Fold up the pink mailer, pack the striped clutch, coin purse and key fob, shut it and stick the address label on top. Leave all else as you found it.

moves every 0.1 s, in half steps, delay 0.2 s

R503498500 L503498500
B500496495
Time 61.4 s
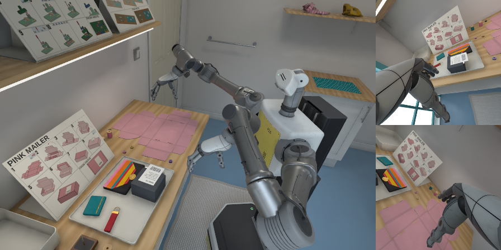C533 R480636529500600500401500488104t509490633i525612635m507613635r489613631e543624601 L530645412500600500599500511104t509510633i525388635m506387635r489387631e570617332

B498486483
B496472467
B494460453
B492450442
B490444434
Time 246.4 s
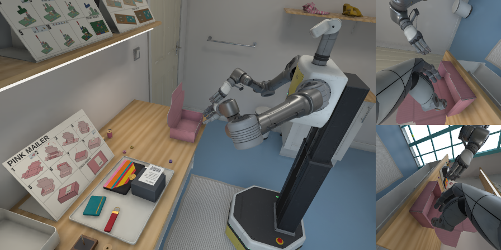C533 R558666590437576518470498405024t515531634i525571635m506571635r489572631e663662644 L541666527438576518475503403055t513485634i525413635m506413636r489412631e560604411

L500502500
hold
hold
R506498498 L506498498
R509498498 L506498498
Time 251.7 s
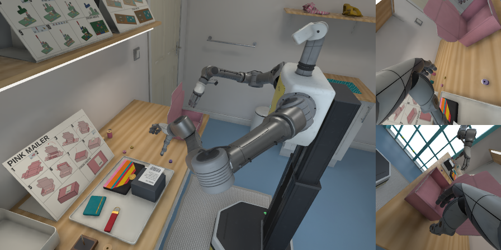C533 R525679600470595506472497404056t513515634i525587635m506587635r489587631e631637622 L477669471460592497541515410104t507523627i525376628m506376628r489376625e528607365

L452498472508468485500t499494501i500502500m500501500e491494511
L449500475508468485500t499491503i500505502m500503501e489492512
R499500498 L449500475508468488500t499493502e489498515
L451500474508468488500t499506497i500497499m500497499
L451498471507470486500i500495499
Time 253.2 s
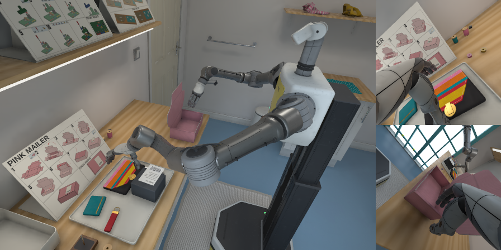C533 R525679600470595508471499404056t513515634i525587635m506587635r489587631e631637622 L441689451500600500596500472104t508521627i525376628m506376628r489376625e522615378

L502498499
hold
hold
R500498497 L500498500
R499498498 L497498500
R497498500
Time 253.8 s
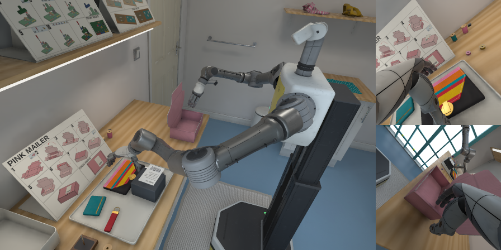C533 R525679600470595508471499404056t513515634i525587635m506587635r489587631e631637622 L441691452499600500596501472104t508521627i525376628m506376628r489376625e522617378

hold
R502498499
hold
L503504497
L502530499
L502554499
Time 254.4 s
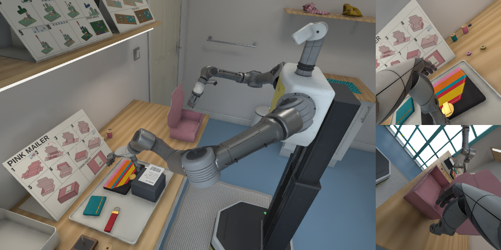C533 R524679600470595508471499404056t513515634i525587635m506587635r489587631e631637622 L441691452499600500596501472104t508521627i525376628m506376628r489376625e522617379

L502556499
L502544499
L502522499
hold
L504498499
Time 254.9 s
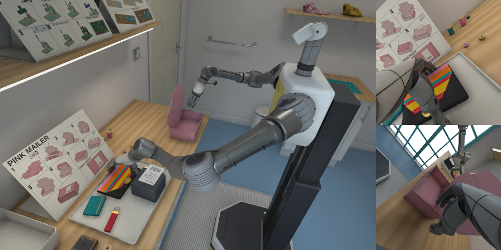C533 R524679600470595508471499404056t513515634i525587635m506587635r489587631e631637622 L440704452500600500596500472104t508521627i525376628m506376628r489376625e523624382

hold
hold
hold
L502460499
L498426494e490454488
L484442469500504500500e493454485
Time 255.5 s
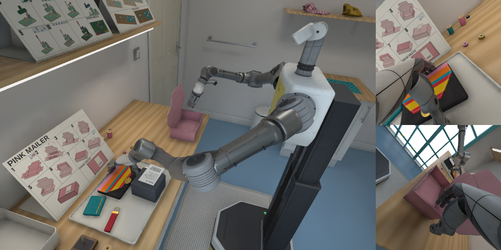C533 R524679600470595508471499404056t513515634i525587635m506587635r489587631e631637622 L441704452499600500596501472104t508521627i525376628m506376628r489376625e523625382

L474482448e497472490
L479518460502504499500e498500501
L491538484500502500500
L502546496
L503538500
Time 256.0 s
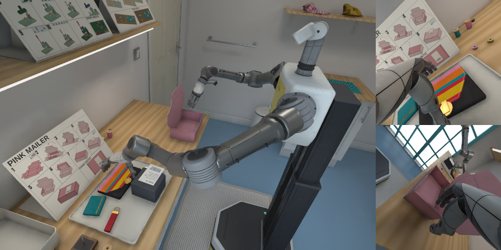C533 R525679600470595508471499404056t513515634i525587635m506587635r489587631e631637622 L436696444500600500595501469104t508521627i525376628m506376628r489376625e523617378

L504522499
hold
hold
hold
Lt500498501i500503502m500502502r500502501
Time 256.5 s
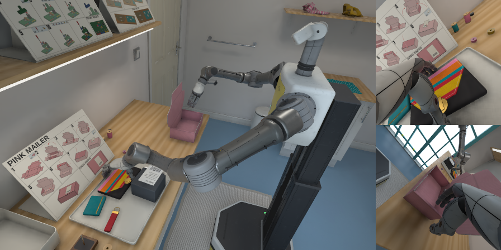C533 R525679600470595508471499404056t513515634i525587635m506587635r489587631e631637622 L436703444499600500595501469104t508521627i525376628m506375628r489376625e523623380

Lt501495503i500506504m500504504r500505503
Li500506504r500505503
Lt500498501i500507504m500506504r500505503
Lt499505497i500508503m500508503r500504503
Li500508503m500508504r500504503
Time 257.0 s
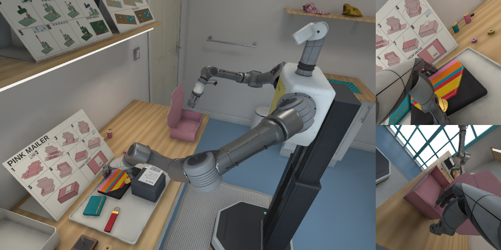C533 R525679600470595508471499404056t513515634i525587635m506587635r489587631e631637622 L436703444498600500595502469104t508518629i525382632m506376630r489381628e523623380

Li500501501m500508504r500505502
Lm500508503r500506501
Lt500502500m500510503r500506501
Lr500505500
Lr500501500
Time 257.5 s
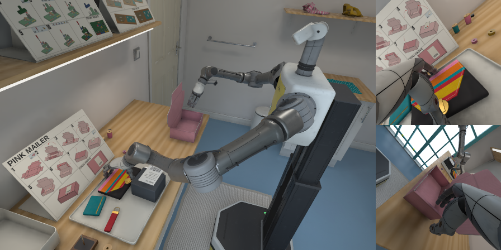C533 R525679600470595508471499404056t513515634i525587635m506587635r489587631e630637622 L436703444497600500595503469104t507522626i525387635m506378632r489388631e524623379

Li500498499
Lt500501500
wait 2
Lt500494502i500503501m501507501r500502500
Lt500494502
Lt499495502
L506506498t499496502i500503501m500509502
L506500498t499495502i500504501
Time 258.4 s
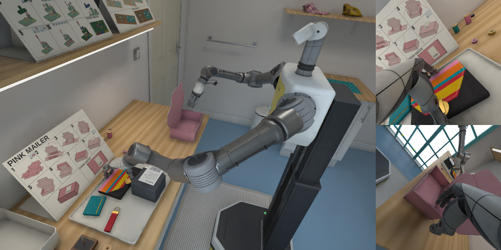C533 R525679600470595508471499404056t513515634i525587635m506587635r489587631e631637622 L436703444497600500595503469104t507522627i525390636m506378632r489391631e524623379

L506490498t499494501i500505501m500510502
L504468499t500488502i499512501m500509502r500504501
L502444499t499488503i499513502m500507502r500505501
L502418499t499488503i499514502r500506501
L503406500t499487503i499515503m500506501e490440488
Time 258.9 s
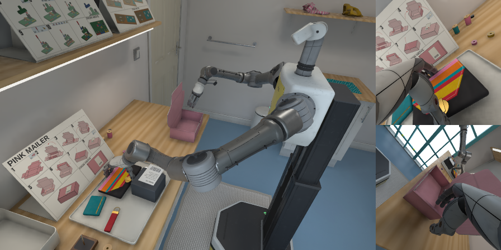C533 R524679600470595508471499404056t513515634i525587635m506587635r489587631e631637622 L436699444499600500595501469104t508519628i525390635m506389635r489390631e523621379

L503436500t499486503i499516503
L502476499t498486503i499517503r500505501
Lt498485503i499518503m500507501
Lt498484503i499519503r500506501
L504500502t498483503i499520503m500508501
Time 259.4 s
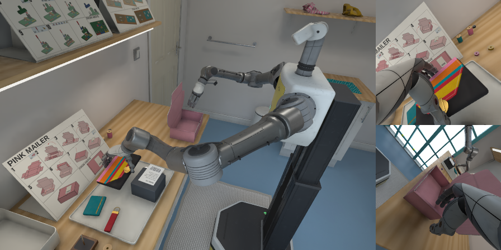C533 R525679600470595508471499404056t513515634i525587635m506587635r489587631e631637622 L436684444499600500595501469104t508518629i525389635m507389635r489391631e522610375

L513516518500498500500t498482503
L519536531t498481503i499521503
L518552527500498500500t498480503i498522503m499509500
L510556512t498479503i498523503r500507501
L505548503t498478503
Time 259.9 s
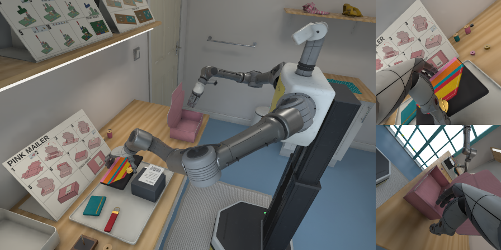C533 R525679600470595508471499404056t513515634i525587635m506587635r489587631e631637622 L438690448500600500595500470104t508518629i526390635m507389635r489391631e522614377

L504534499t497478503
L504526499t497479503
L503520500t497479503
Lt497479503m500509501r500508502
L502504496t497479503
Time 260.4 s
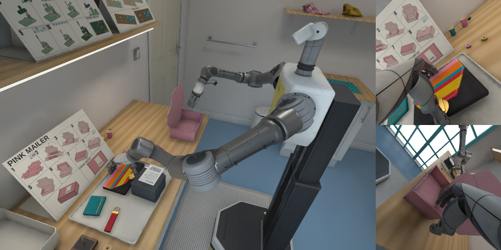C533 R525679600470595508471499404056t513515634i525587635m506587635r489587631e631637622 L439701450499600500596501470104t508518629i525390635m506389635r489391631e523622380

Lt497479503r500509502
Lt497479503r500509502
Lt497485503i499518503m500507501r500506501
Lt499495501i500506501m500502500r500502501
Lt500500499i500499500m500499500r500499500
hold
Lt500500499i500499500m500499500r500499500
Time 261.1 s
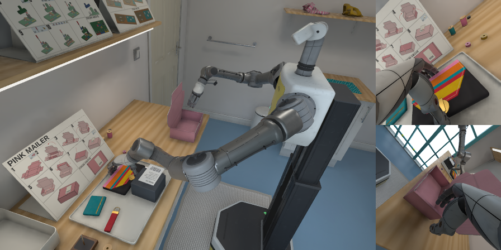C533 R524679600470595508471499404056t513515634i525587635m506587635r489587631e631637622 L439702450499600499596501470104t508519629i526390635m507389635r490390631e523623381

Lt500501500m500499500
Lt500503499i500498500m500497499r500497500
Lt499506498i499492497m500492496r500493497
L503498500i499488494m500490494r500490495
Lt500502499i499495496r499491495
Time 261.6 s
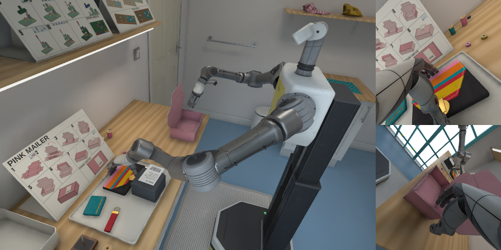C533 R524679600470595508471499404056t513515634i525587635m506587635r489587631e631637622 L439702449499600500596500471104t507522627i526386634m507386635r489386630e523623381

Lt500498500
Lt500497501i500497497
Lt500498501i500497498
L503498497t500498501
L506498498
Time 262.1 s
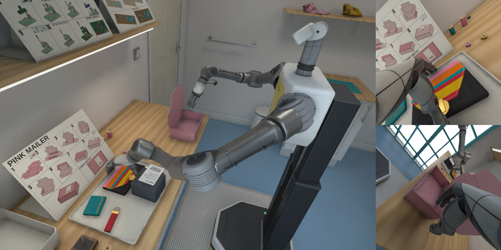C533 R524679600470595508471499404056t513515634i525587635m506587635r489587631e631637622 L439702450499600500596500471104t507522627i525378629m507377629r489376625e523623381

L507500496t500499500
L506504498
L504506499
L503508500
L502504499
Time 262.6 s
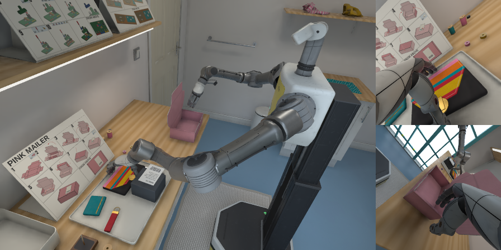C533 R524679600470595508471499404056t513515634i525587635m506587635r489587631e631637622 L440703449500600500596500471104t508520627i525377629m507377629r489376625e524624380

Le495496507
hold
hold
Lt500498500i500503501m499502501r500502501
Lt501495502i500506503m499505503r500505503
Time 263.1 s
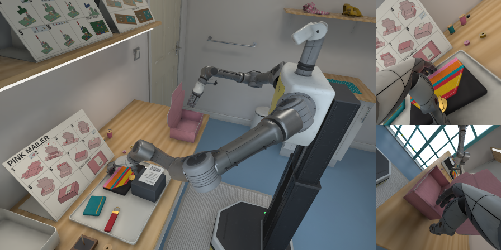C533 R524679600470595508471499404056t513515634i525587635m506587635r489587631e631637622 L440704449499600500596500471104t508520627i525377629m507377629r489376625e523624381

Lt501495503i500505503r500505503
Lt500496503m500505503r500505503
Lt500502499i500504502m500505503r500505503
Lt499507497i500504503m500505503r500505503
Li500501501m500505502r500505502
Lt499505498i500499499m500506501r500506501
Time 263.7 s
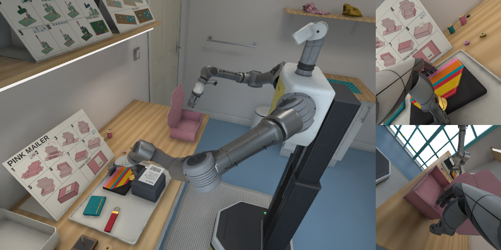C533 R524679600470595508471499404056t513515634i525587635m506587635r489587631e631637622 L440704449500600500596500471104t508517629i525383632m506383633r489383629e523624380

Lm500506501
Li500498499r500499500
hold
hold
hold
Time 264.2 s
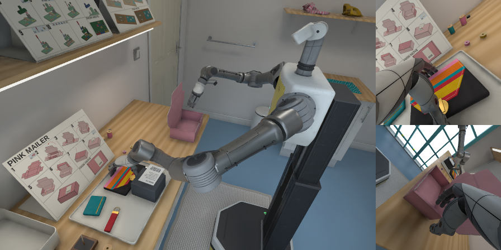C533 R524679600470595508471499404056t513515634i525587635m506587635r489587631e631637622 L440704449499600500596501471104t507524626i525382632m506386635r489388631e523624380

hold
Lt500497501i500503501m500501500
Lt499487505i500509503m500504501r500502500
Lt499478507i500514504m500507501r500503501
Lt499477506i499513503m500509501r500505501
L502500499t499476504i499514504m500513501r500506501
L502494499t499476504i499517505
L502484499t499477503i499518505
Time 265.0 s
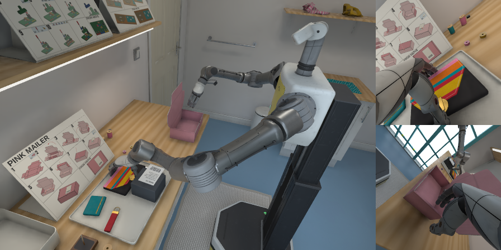C533 R525679600470595508471499404056t513515634i525587635m506587635r489587631e631637622 L440703449499600500596501471104t508517630i525387634m506387635r489387631e523624380

L500464500t499478503i499520505r500505501
L502444499t499478503m500514501
L503418500t499479503
L503406500t498479503e490442488
L502436499t498479503
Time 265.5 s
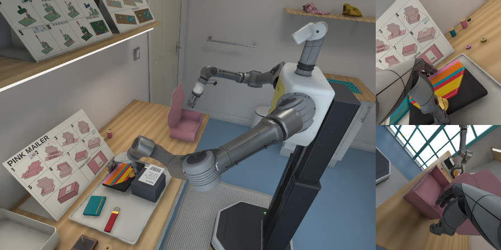C533 R524679600470595508471499404056t513515634i525587635m506587635r489587631e631637622 L440697449499600500596501471104t508515630i525385634m506387635r489386631e523620378

L502476499t498479503
Lt498479503
Lt498479503
L507492502t498479503
L530466522501500502500t498479503
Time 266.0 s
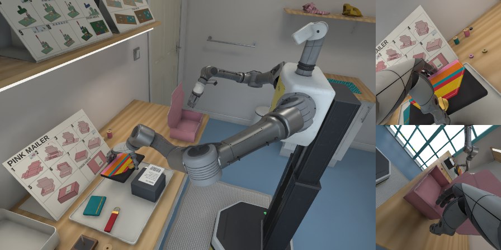C533 R524679600470595508471499404056t513515634i525587635m506587635r489587631e631637622 L440684449499600500596501471104t508516630i525386634m506387635r489386631e522611376

L555442542501498504500t498479503
L572448556t498479502
L579468564501500504500t498479502
L583486569501500504500t497480502e491516521
L584496570501500504500t497481502e488520529
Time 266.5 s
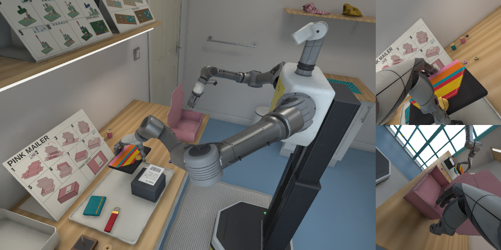C533 R525679600470595508471499404056t513515634i525587635m506587635r489587631e631637622 L450676457497600501596503472104t508515630i525385634m506387635r489386631e523610374

L585498572501500504500t497481502e487528535
L590498571501498504500t497481502e487534543
L590498571501500504500t497481502m501514501r500506502e486536549
L587500570501500504500t497481502i498521505e486538557
L587500570501500504500t497481502r500507502e485538566
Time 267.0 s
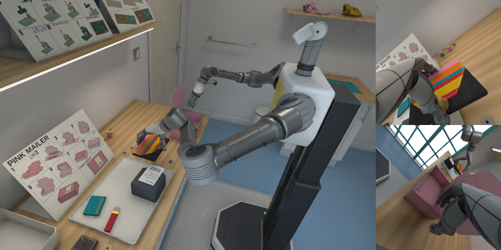C533 R524679600470595508471499404056t513515634i525587635m506587635r489587631e631637622 L472674476492600502596509473104t508515631i525385634m506387635r489386631e521616381

L587500570501500504500t497481502m500514501r500508502e486538573
L585498572501500504500t496481502e488538579
L587498570501498504500t496481502e492538586
L586498569501498504500t496482502e497538592
L584500570501500504500t496482502e501538597
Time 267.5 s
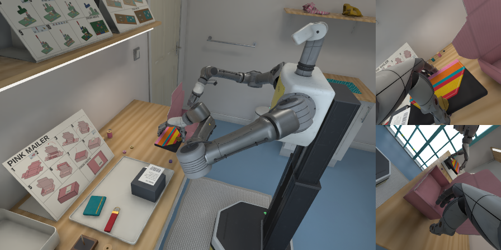C533 R524679600470595508471499404056t513515634i525587635m506587635r489587631e631637622 L495674496487599503595514474104t508515631i525385634m506387635r489386631e517627399

L574502574501500504500t496482502e505534601
L561504580501500504500t496482502e509526603
L537504592501500504500t496482502e512514606
L516506602502500506500t496482502e513504605
L506506605504500507500t496482502e516500602
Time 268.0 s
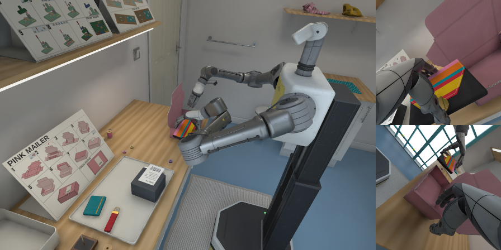C533 R524679600470595508471499404056t513515634i525587635m506587635r489587631e631637622 L516675517482598504595519475104t508515631i525385634m506387635r489386631e518637425

L503506605504502507500t496482502e521496598
L501508605t496482502e526492594
L494512603t496482502r501508502e530490590
L488524597501500502500t495482502e534494582
L487536583t495482502e536500569
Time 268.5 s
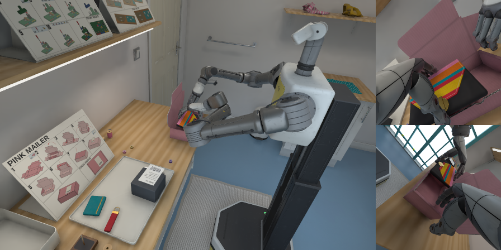C533 R524679600470595508471499404056t513515634i525587635m506587635r489587631e630637622 L518677546477597505594524475104t508516630i525386634m506387635r489387631e524636453

L492550546502502496500t495482502e528510539
L496556511501502489500t495482502e516518510
L496562495500500484500t495481502e513522500
L496564493497500481500t495481502i498519504r500507501e513522500
L499552496496500480500t495481502e513516502
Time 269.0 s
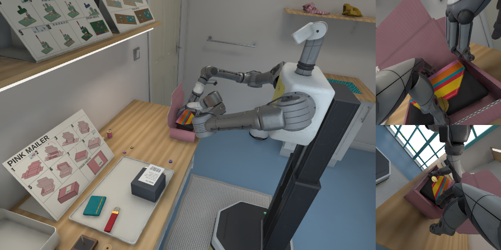C533 R524679600470595508471499404056t513515634i525587635m506587635r489587631e630637622 L516689565481598504595520475104t508517630i525387634m506388635r489387632e532638468

L500542497497500481500t495481502e510510505
L500532497498500486500t495481502e504500507
L500524497499500490500t495482502e501496507
L500514497t495482502e501496504
L502508496500502497500t495482502
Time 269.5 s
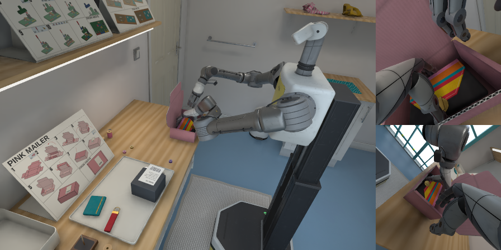C533 R525679600470595508471499404056t513515634i525587635m506587635r489587631e630637622 L516703564497600500597503475104t508516630i525387634m506388635r489387631e534641468

Lt495482502
L502504496499500498500t495482502
Lt495482502r500508502
R499502493 Lt495482502
R494522468 Lt495482502
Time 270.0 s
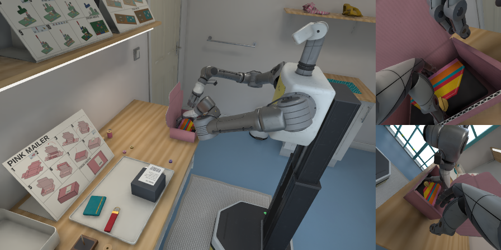C533 R525679600470595508471499404056t513515634i525587635m506587635r489587631e630637622 L516704564499600500597501475104t508516630i525387634m507388635r489387631e534640468

R487546445 Lt495482502r500507502
R488572452 Lt495482502
R495586473 Lt495482502
R501566489 Lt495482502
R503536497 Lt495482502i499519504
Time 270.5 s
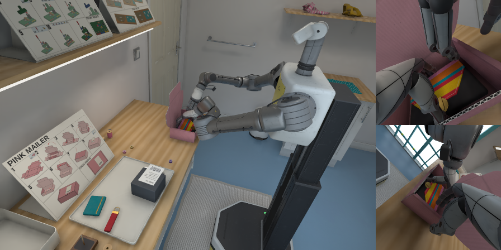C533 R522689592470595508471499404056t513515634i525587635m506587635r489587631e628644618 L516704564499600500597501475104t508516630i525387634m507388635r489387632e534640468

R502522499 Lt494482502
R502520499 Lt494483502
Lt494483502
R501518502i501501501 Lt494483502
Ri502501502 Lt494483502
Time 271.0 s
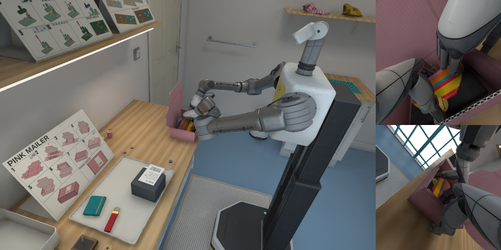C533 R522699590469595507471497404055t513515634i524586634m506587635r489587631e628648615 L516704564498600500597502475104t508516630i525387634m507388635r489387632e534640469

Lt494483502r501508501
Ri502502502 Lt496487502i499515504m500509501r500506501
Ri503502501 Lt498496501i500505502m500503501r500502500
L500502497t500501500i499500500m500499500r499500500
Ri503503501 L500498497t500501499i500500499r500499500
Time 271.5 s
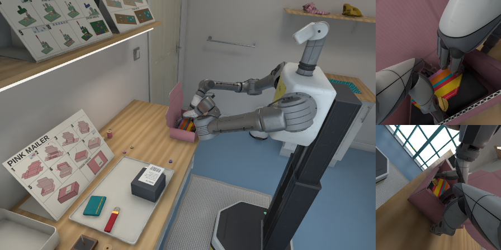C533 R522699590469595505471496404055t513515634i524586635m506587635r489587631e628649615 L516704564499600500597502475104t508516630i525386634m507388636r489387632e534640469

L500496497t500502499m500499499
L500488497t500502498i500499499m500498498r500499499
L500478497t499505498i500498498m500496497r500497498
L502466499t499507497i500495497m500495496r500496498
Ri503503501 L502454499t499509496i499494496m499494496
L499444498t499511495i499494495r500499500
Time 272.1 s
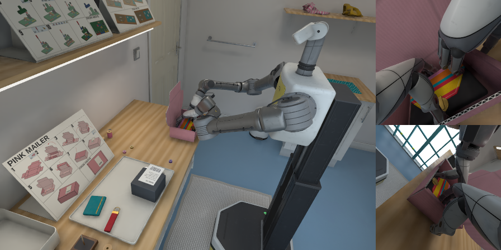C533 R522699591469595505471495404055t513515634i525586635m506587635r489587631e628649615 L516702564498600500597502475104t508515630i526383633m507386635r489383630e534640468

Ri503505502 L499436498t499512495i500494496m499495497
Ri502503501 L500436497t499511495i501499499m500493498e481468503
Ri502503501 L502436496t499511495i500503502m500493498e481466503
L508444482t499507497i500504502e482478492
L518460466t500501499e482492479
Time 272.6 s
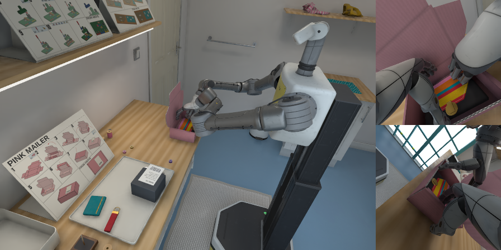C533 R522699590469595505471496404056t513515634i525587636m506587635r489587631e628649615 L516687564499600501597501474104t508520627i525377630m506382632r489381630e530634468

L522466458t500498500i500500499r500499499
Ri502501500 L520468459t500496501i500498498m500499499r500497497
L515482474m500500499
Lt500499501
L502500499r500499499
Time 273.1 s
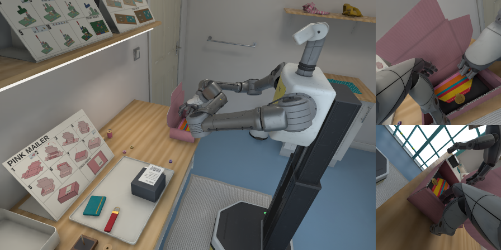C533 R522699590469595505471496404056t513515634i525587635m506587635r489587631e628649615 L521676555499600501597501474104t508519627i525380630m506378630r489380628e525632462

hold
L496500493t500498501m500501501r500502501
L484504463t501494503i500504503m500504503r500505504
L473508431t501491505i500507505m500508505r500509505e476506436
Ri502500501 L469506415t501490504i500510505m500510504r500510503e473504420
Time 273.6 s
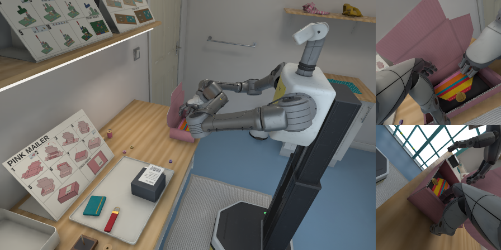C533 R522699591469595505471496404057t513515634i525588635m506587635r489587631e628649615 L521676553500600500597500474104t508518629i525379630m506379630r489379627e524632461

L472500416t501490502i500511503m500511502r500511501e478502419
L477494415t502490501i500511501m500511501r500506500e481500419
L479488415t501495500i500506500m500506500r500506500e482496418
L481488413t500499500i500504500m500504500e486494417
L478486413e489490414
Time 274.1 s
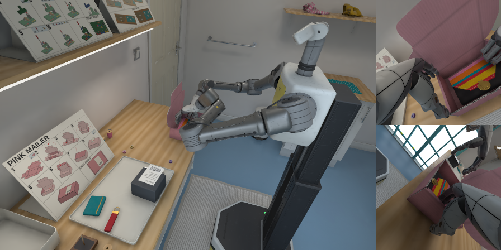C533 R522699590469595505471496404056t513515634i525587635m506587635r489587631e628649615 L513677531499600501597501474091t510502634i525395635m506395635r489393631e518633440

Ri502500502 L461482415499498498500t500498500e490480411
L443478415499496498500e491472413
L434478414498494501500e495470412
L433484413e502472411
Ri502501500 L431490414500496500500e508472411
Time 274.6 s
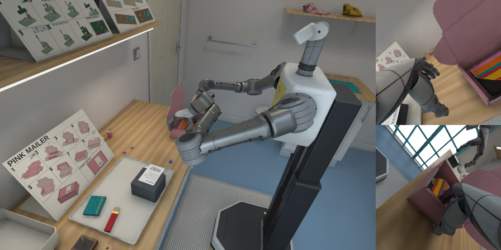C533 R522699590469595505471496404056t513515634i525587636m506587635r489587631e628649615 L503672508499600500597501476086t510500634i525398635m506397635r489397631e515629416

L431498414499494498500e512474416
L433500416500494500500e517478422
L433498413500494500500e520476425
Ri503501500 L433498413e521472429
L433500413500496500500e522472436
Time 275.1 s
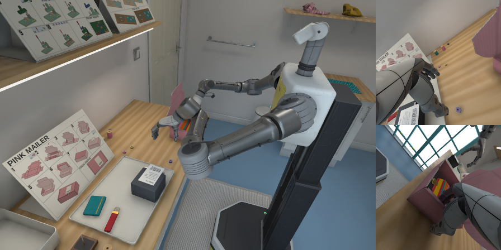C533 R522699590469595505471496404056t513515634i525587636m506587635r489587631e628649615 L484670484499600500598501481086t510500634i525398635m506397635r489397631e518622392

L434500414501494502500e523474444
L434500414501494502500
Ri502501501 L433498416498494501500
L434498414498494501500
L434498414
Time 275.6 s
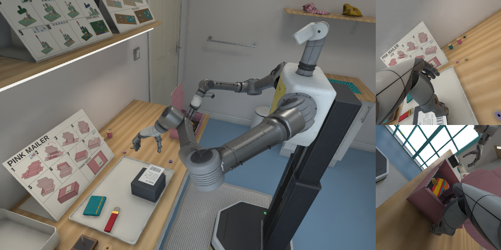C533 R522699590469595505471496404056t513515634i525587635m506587635r489587631e628649615 L465670460500600500599500485086t510500634i525398635m506397635r489397631e524614374

L433498416501496502500e515478471
L433500416501494502500e510476478
L433498416498494501500
Ri502501501 L434498414498494501500
L435500416
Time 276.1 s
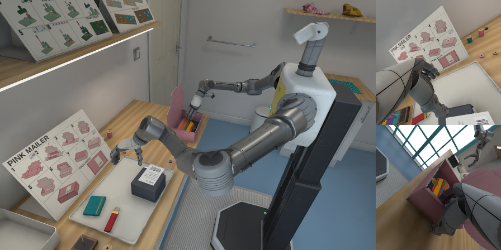C533 R522699590469595506471496404056t513515634i525586635m506587635r489587631e628649615 L447670436500600500599500489086t510500634i525398635m506397635r489397631e528608365

L439516420500496503500
L443534428500494503500
L448556437
Ri502502501 L452572441498496501500
L455580444498496501500
